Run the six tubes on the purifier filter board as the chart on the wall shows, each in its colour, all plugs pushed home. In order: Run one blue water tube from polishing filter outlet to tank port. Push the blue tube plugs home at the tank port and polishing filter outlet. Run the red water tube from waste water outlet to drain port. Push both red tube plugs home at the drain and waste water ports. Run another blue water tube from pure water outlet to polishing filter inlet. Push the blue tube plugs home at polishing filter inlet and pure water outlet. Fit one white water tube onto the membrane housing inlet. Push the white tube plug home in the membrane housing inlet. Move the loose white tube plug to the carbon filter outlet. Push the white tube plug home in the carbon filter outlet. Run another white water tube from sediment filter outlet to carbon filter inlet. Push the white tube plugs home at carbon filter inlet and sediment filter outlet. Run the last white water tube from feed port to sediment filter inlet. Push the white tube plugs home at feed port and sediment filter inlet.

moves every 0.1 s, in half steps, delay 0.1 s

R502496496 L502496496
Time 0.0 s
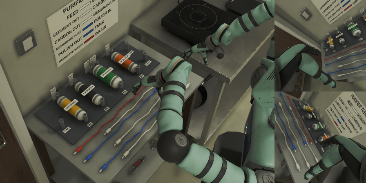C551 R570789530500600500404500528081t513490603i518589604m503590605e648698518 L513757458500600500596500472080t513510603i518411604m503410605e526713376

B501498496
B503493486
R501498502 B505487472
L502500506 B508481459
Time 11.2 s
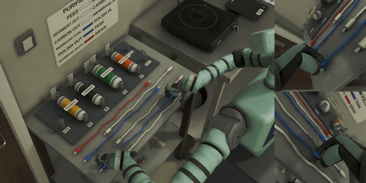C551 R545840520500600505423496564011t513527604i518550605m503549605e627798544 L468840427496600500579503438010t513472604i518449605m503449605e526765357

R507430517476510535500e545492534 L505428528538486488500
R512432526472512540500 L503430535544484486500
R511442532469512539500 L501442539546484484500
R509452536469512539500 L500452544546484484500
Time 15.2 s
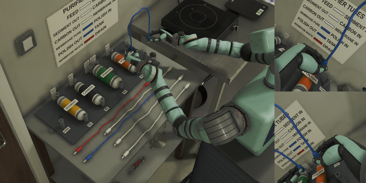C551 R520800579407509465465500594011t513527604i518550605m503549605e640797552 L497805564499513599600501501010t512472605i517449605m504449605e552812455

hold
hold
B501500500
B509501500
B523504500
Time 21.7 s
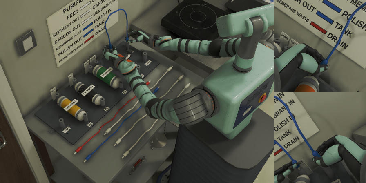C551 R493824601407511466465491593009t514528604i518550605m504549605e602800561 L470823586500516599600503500009t515471604i519449605m504450604e524809478

R503508498i498484493m500491496 L504508495497500500500i498517493
R499508498 L500510500
R497508500 L498512501e491494504
R499508498 L500510500
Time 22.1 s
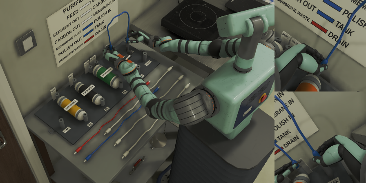C551 R493825601407511466465491593009t515528604i516550605m504549606e601800560 L471824586500516599600504500008t515470604i518449605m504450604e523808478

R499508498 L499510498
R500508500t499523489i501484493m500490495
Lt498476489
hold
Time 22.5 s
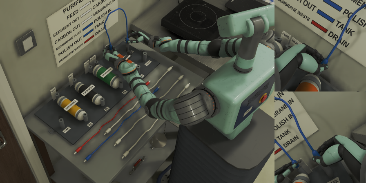C551 R493825601407510466465491593009t515529604i518550605m504550606e601800560 L471825586500516599600504499008t516470604i518449605m504450604e523808478

hold
hold
Lt496476489
hold
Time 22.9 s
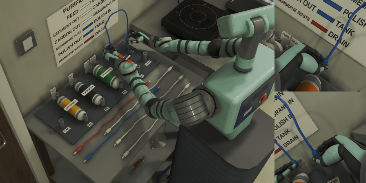C551 R493825601407510466465491593009t515529604i518550605m505549606e601799560 L471825586500516599600504499008t516470604i518449605m504450604e523808478

hold
R500502500t498516494i498488496m500493497 L500504497t497483493i499513495m500507497
R500498500502498496500t499505499i499496499m500498499 L500498497497500500500t499495498i500504499m500502499
R500494500506494488500t500499500i500501500m500501500 L499492498490506503500t500501500i500499500m500499500
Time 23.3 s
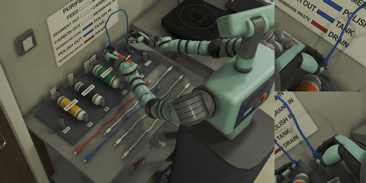C551 R493825601407512465464491593010t515528604i517551605m505550606e601800561 L470824586500517599600503499009t515471604i518449605m504450605e523809477

R499488498511492477500t500499500i501501500m500502500 L497486500479514505500t500501500i500498500m500498500
R498482497515488469500t500499500i501502500m500502500 L500482500469522508500t500501500i500498500m500498500
R496480495517484466500t500499500i501503500m500503500 L500482500464526509500t501501500i500497500m500497500
R499482496518484463500t499494500i500506500m500508500 L500484500461526508500t500506500i500494500m500494500
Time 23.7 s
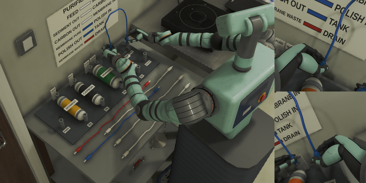C551 R492823601415534460454490588014t515526604i519553605m505552606e605791572 L470823587512537592599507485014t515473604i518446605m504447605e508804472

R500482497519484462500t498494500 L500484500460526509500t499507500
R502484499519484462500m499505500 L500484500460526509500t498505500m499496501
R502484499519484462500 L499482498461526508500t498503500
R502484499519484462500t499499500 L499482498461526508500
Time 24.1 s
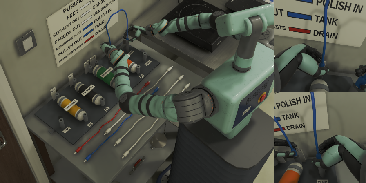C551 R492821601433561458442493581026t514520604i518558605m504559606e599766580 L471821587524563574593506464025t514479604i518441605m504442605e493787473

R502486499519484462500t499503500i499497500m499496499 L500482500461526508500t499496500i499503500m500503500
R502486499516486464500t499504500i499498500m500498499 L500482500466522507500t499495499i499503499m500502499
R502486499513490471500t500513497i499493498m500495498 L501484502473518507500t500487497i499509498m500504499
R502490499510494483500t500503500i500496500m500496500 L503490500484512504500t500497500i500505500m500504500
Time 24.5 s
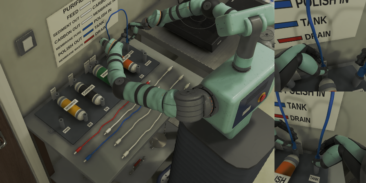C551 R492819601455580460433500575018t513525604i517555605m504556605e586748574 L470818587530580552586501449017t513474604i517445605m503444605e490773479

Rt500502501i500497501 Lt500499501
Rt500499502i500498501m500497501 Lt500501502i501502501m500504501
Rt500502501i500495500m500496500 Lt500498501i500504500m500505500
Rt500505500i500494500m500495500 Lt500496500i500505500m500505500
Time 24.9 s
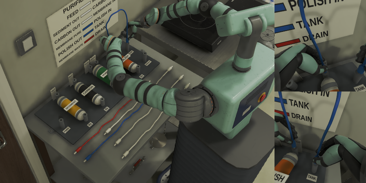C551 R492819601457582461433500574012t513527605i517551605m503552605e585747573 L470818587530582549585500447011t513473605i518449605m503449606e490771480

Rt500506500i500495500m500495500 Lt500495500i500505500m500506500
Rt500506500i500494500m500495500 Lt500495500i500505500m500505500
Rt500503499i500495499m500499499 Lt500495500i500505500m500501500
Rt500509497i500493498m500496499 Lt500494500i500506500m500500499
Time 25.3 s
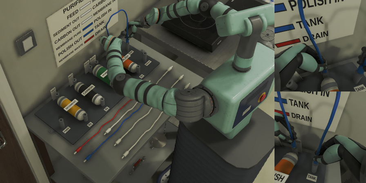C551 R492819601458582461433500574004t513530605i518545606m503548606e585747573 L470818587530582549585500447003t513469605i518455606m503452606e490771480

Rt500510497m500495499 Lt500493500i500506499
Ri500494498 Lt500493499i500507498
L503500498t500488496i499508497m500505499
R502506499 L502506499t500486496i498510497m500507499
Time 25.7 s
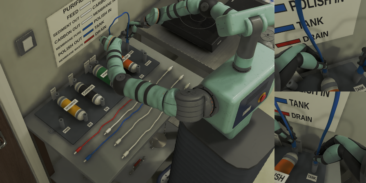C551 R493819601457582461433500574003t513531605i518544606m503548606e585747573 L470818587530582549585500447001t513468606i519456606m503453605e490771480

R502512499 L500514500
R500518497t500510497m501496498 L501520502
R499524498t500511497i499494498 L501526502
R496528501t500512496m501495497 L500532503
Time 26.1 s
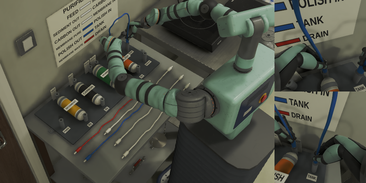C551 R493820601457582462433499574003t514531605i519544606m504548606e584750572 L470819587530581550585501447000t514468606i518457606m503453607e491772481

R494532502i498493497 L496534505t500486496i499509497m501508497
R496532501t499514495i498492496m500494497 L496534505
Rt499515495i499491497
Rt499516494i499490496m500493497
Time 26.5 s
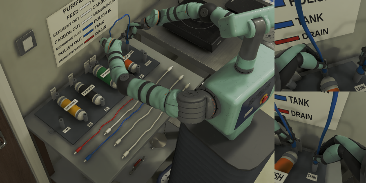C551 R492821601457582462433499574003t515531605i518544605m503548605e583753571 L470820587530581550585501447001t514469607i517458606m503453607e492773482

R497522502 Lt499483495i499510496
Rt499518493i498489495 Lt499482495
Lt500481494i499511496m501509497
Rt499520492i498488495m500492497 Lt500479493i499512495m501509496
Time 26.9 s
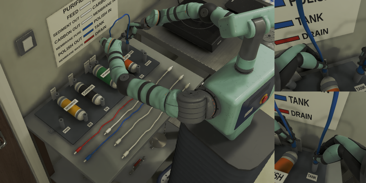C551 R493821601457582462433499574002t515531605i519544606m503548605e583753571 L470820587530581550585501447001t514469607i517457606m503453607e492773482

Rt500521492 Lt500478493i499513495
Rt500522491i498487494m501491497 Lt500476492i499513494m500510495
Lt501475491i500514494
R497520502t500523490 L498524504i499514494
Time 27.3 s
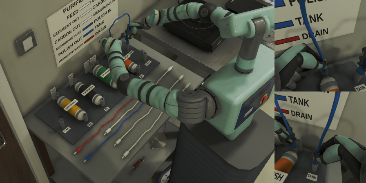C551 R493821601457582462433499574002t516531605i520543605m504548606e583753571 L470821587530581550585501447000t517469607i521459605m503453607e492773482

R497514500t498514494i498494496m500497497 L500514503t497485495i496506497m501504497
R499506498t497500498i498505499m500505498 L501508502t496500498i497493500m500495498
R500498497t497490500i498514500m500509499 L503502500t497510498i498484500m501489498
R506490501t497488500i498515500m500510500 L501494494t497511498i499481500m500489499
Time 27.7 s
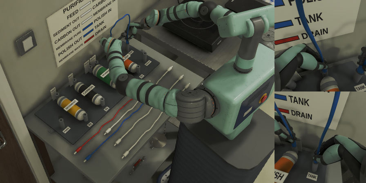C551 R493821601457582461433500574008t515529604i518548605m504552604e584751572 L470821587530582549585500447006t515470606i518455605m503449605e491773481

R517478510t497489500i499512500 L492480479t497512498i500483499m501491500
R534468513502500499500t498495500i500505500m500503500 L490468455500500500500t498506499i500494500m500497501
R557468503506498495500t499499500i500500501 L492466420495500504500t500501500e450482427
R571470489510496493500t500501500 L496472389489500508500i500502500m500501500
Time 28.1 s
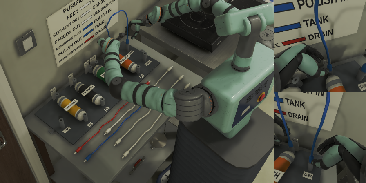C551 R499817604459583463432499574027t512519604i518559605m504558605e590741577 L467816578529583548585501447027t512481604i518440605m503441606e483771470

R572480473510494490500i500499500 L506482378484500509500i500502500
R568488461513492488500 L512490376484502509500
R566494455515492487500 L514494376483502510500
R567498452515494487500e531458505 L517496377480502510500
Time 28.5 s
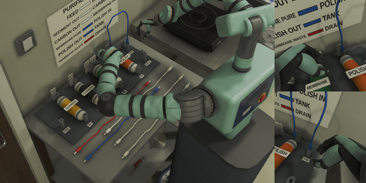C551 R514814597467590470429497570025t512521604i518558605m504558605e600727580 L469814551522590538585502447025t513480605i518442605m503442605e475766447

R565498450515492487500e532468507 L518498378480502510500
R565500450514492485500e532474507 L519498380480500510500
R564500452514492485500e528478505 L518500378481500511500
R561500451515492487500e529484506 L516500378481502511500
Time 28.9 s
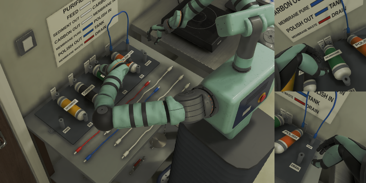C551 R528814586477595480425496566025t512521604i518558605m504558605e608721582 L472814524514596526585502447025t513480605i518442605m503442605e474759427

R557502449515494487500e525494507 L512502376480502510500
R553504450514494485500e515496504 L507502377478500511500
R544506451514492485500e503498500 L501506378479500512500
R533508454515492487500e485496493 L492510380479500512500
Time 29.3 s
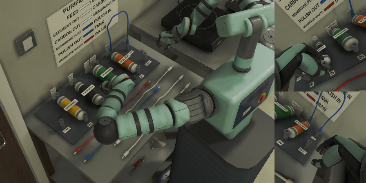C551 R539815576488599490422497562025t512521604i518558605m504558605e612720583 L473815497505599512584502446025t513480605i518442605m503442605e478748408

R520514456515492487500 L478514380478500511500
R505518459515492487500e458508486 L464518385480500510500
R490522463515492487500e449522485 L452522392481500511500
R483524466513494488500 L449522401481500511500
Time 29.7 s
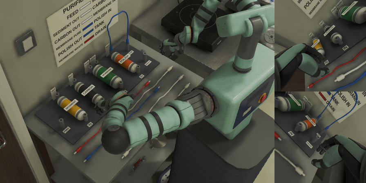C551 R541819567498600502418498557025t512521604i518558605m504558605e604722580 L465819471496600498584502446025t513480605i518442605m503442605e486737395

R483518473511496492500 L457518420484500509500
R487512482508496494500 L470512445490500507500
R497504492 L487504472
R502500499
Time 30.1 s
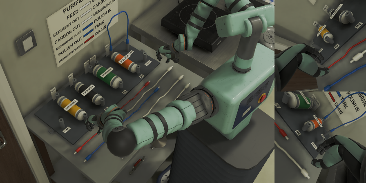C551 R538822563504600508416499554025t512521604i518558605m504558605e596723577 L457823458491599490584502445025t513480605i518442605m503442605e490732392

L503496500498500501500
hold
L503498500
hold
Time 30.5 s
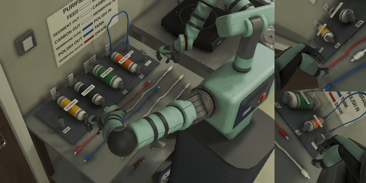C551 R538823563503600508416499554025t512521604i518558605m504558605e596723577 L457822458491599490584502445025t513480605i518442605m503442605e490733392

hold
R504496499 L506496501
R506496501 L507496503
R504498502
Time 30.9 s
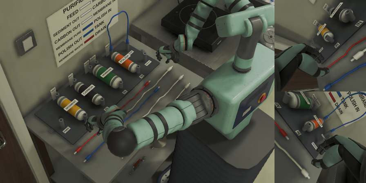C551 R538822563503600508416499554025t512521604i518558605m504558605e596723577 L458823458491599490584502445025t513480605i518442605m503442605e489733392

hold
hold
hold
B499504498
B495515493
